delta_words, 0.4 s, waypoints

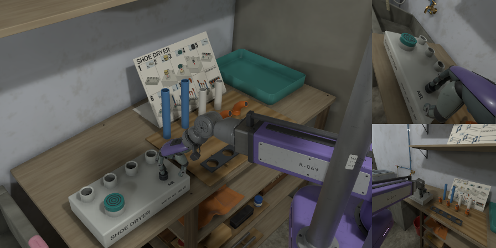R -47 813 841, 0 100 -1, -96 0 30, 43, tips 14 19 122, 24 76 123, 6 76 123, -9 32 78, -18 32 70. Base. Camera 918, 0 60 80, 100 0 0

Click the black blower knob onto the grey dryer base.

R right 1 down 14 tipaway 0 close 1t500500500i500500500m499501500r500500500l500500500 B500500500
